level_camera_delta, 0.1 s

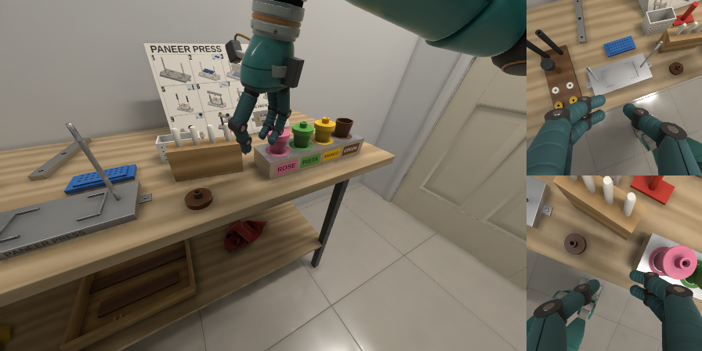R -10 132 291, -16 98 12, 62 0 78, 41, tips 0 -29 145, 12 29 147, -12 29 146. L -374 21 89, -3 91 40, 100 1 7, 24, tips 0 21 145, 12 -20 147, -12 -20 146. Base. Head -27 36. Camera 255, 0 59 81, 100 0 0

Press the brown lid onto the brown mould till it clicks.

R460524490496501494499t500499500i500499500m500499500 L500500500500500500499t500499500i500500500m500500500 B500500500
